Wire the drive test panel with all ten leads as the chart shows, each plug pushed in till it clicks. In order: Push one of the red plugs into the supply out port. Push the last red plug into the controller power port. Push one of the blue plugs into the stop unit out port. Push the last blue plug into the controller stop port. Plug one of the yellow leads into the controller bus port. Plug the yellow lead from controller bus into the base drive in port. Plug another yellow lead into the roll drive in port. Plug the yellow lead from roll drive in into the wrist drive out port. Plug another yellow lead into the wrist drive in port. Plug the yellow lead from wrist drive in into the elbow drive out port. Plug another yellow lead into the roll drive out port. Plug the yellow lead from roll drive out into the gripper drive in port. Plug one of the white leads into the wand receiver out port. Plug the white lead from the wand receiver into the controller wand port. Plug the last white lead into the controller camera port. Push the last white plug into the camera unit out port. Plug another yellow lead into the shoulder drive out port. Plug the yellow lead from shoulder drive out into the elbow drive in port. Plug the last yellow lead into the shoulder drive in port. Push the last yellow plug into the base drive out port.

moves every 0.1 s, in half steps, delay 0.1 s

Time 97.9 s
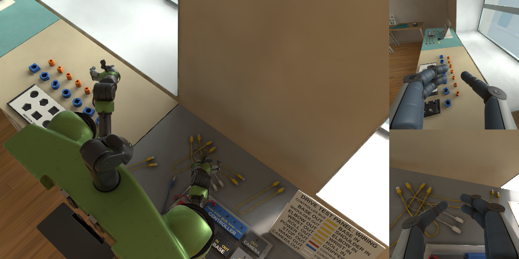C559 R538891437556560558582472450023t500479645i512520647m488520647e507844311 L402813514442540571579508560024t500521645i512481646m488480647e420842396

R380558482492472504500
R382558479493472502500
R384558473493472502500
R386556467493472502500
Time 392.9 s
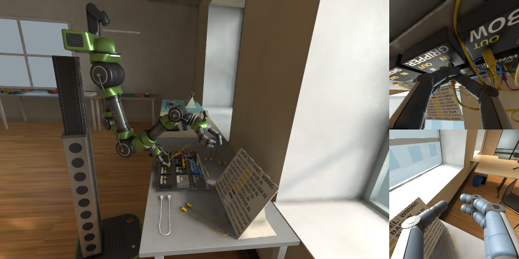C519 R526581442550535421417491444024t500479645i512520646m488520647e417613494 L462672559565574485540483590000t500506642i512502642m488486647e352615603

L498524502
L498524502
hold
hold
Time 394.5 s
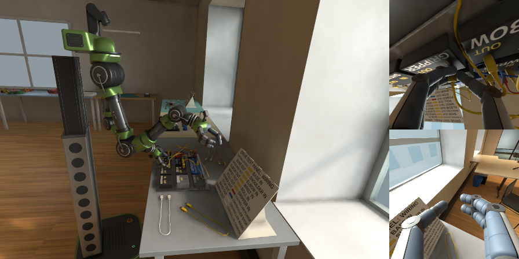C519 R526581442550535421417491444024t500479645i512520646m488520647e418613494 L462674559565575486539483590011t500516645i512494642m488482647e352615602

L471464495t500509501i500484504m500497500
L461444496i500497501m500500501
L459426496t500502500i500503499m500501500
L466402498t500497500
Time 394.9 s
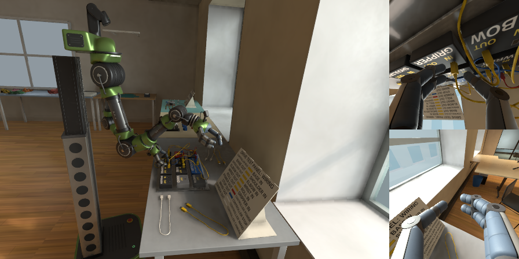C519 R526581442550535421417491444024t500479645i512520646m488520647e418613494 L458668558565574486539483590033t500527646i512476647m488479647e350615605

L476388499t500494500
L486380500
L492386499i500501500
L496406500t500498499
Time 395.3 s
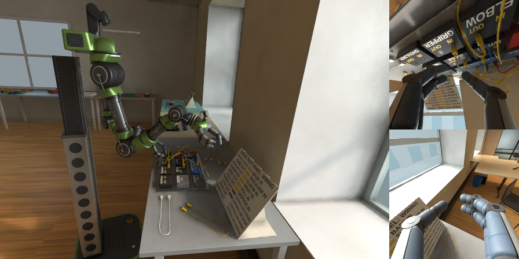C519 R526581442550535421417491444024t500479645i512520646m488520647e417613494 L454651558565574485540483590026t500522646i512479646m488480647e347615607

L498430500
L498458500
hold
hold
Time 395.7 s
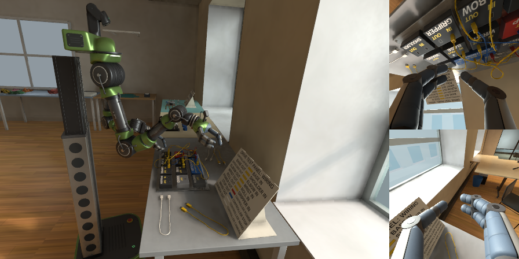C519 R526581442550535421417491444024t500479645i512520646m488520647e418613494 L454640557565574485540483590024t500521645i512480646m488480647e347615607

hold
hold
hold
B499494496
B498484489
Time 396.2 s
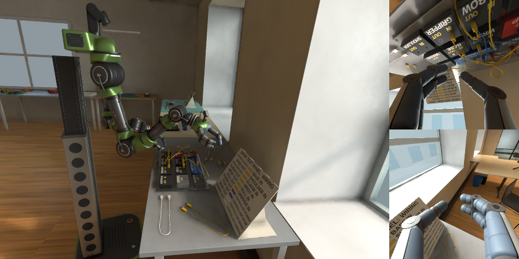C519 R526581442550535421417491444024t500479645i512520646m488520647e417613494 L454640557565574485540483590024t500521645i512480646m488480647e348615607

B496471481
R501504488 B494461474
B492451468
B491445464
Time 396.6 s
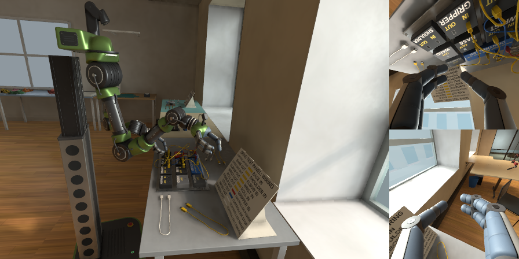C519 R523581421545534417414491449024t500479645i512520646m488520647e418613481 L458640540564574481545483588024t500521645i512480646m488480647e353615597

B490441461
B489440460
B489441460
B491444463
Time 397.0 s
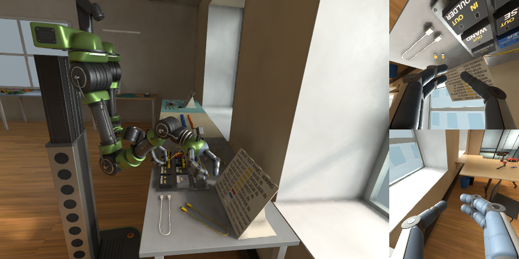C519 R513581377536535413409491459024t500479645i512520646m488520647e415613451 L462640503562574474554483582024t500521645i512480646m488480647e364615573

B492450467
B493459472
B495469479
B497481487
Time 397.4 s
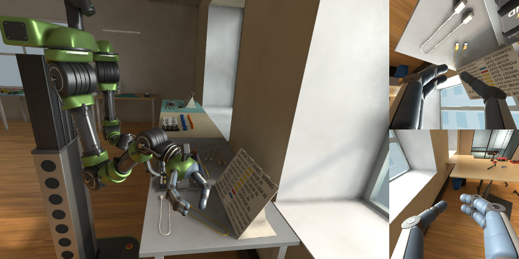C519 R502582344528535410406491468024t500479645i512520646m488520647e411613425 L462640474559575469562483577024t500521645i512480646m488480647e371615552

B499492494
hold
hold
hold
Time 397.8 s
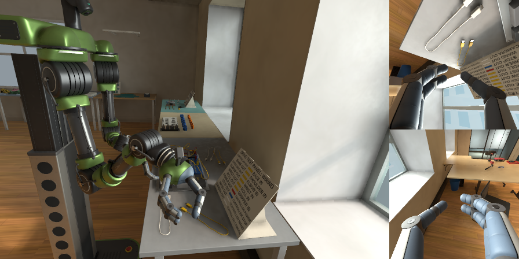C519 R499581340526534410405491469024t500479645i512520646m488520647e409613419 L462640470559574468563483576024t500521645i512480646m488480647e373615547

hold
hold
hold
hold
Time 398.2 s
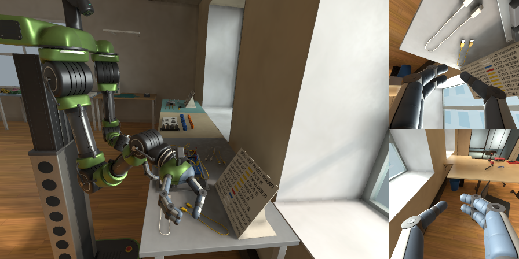C519 R499581339526535410405491469024t500479645i512520646m488520647e409613419 L462640469559574468563483576024t500521645i512480646m488480647e373615547

hold
hold
L498502504502504504500
L498504504505508510500
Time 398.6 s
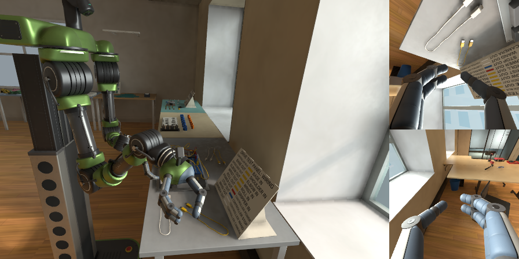C519 R499581340526534410405491469024t500479645i512520646m488520647e409613419 L462640470559574468563483576024t500521645i512480646m488480647e373615547

L501510508510516517500
L501514512515522525500
L504518518520530534500
L504522520524536540500
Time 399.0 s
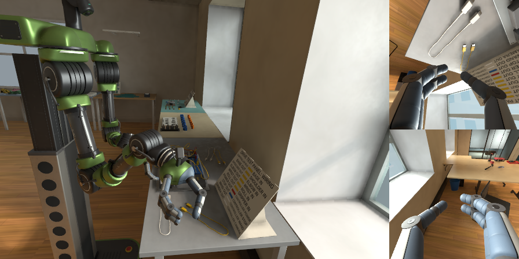C519 R499581339526535410405491469024t500479645i512520646m488520647e409613419 L462642471548581468571485569024t500521645i512480646m488480647e373615546

L504524520529540541500
L504526520533540541500
L506528519535540540500
L506528517539540540500
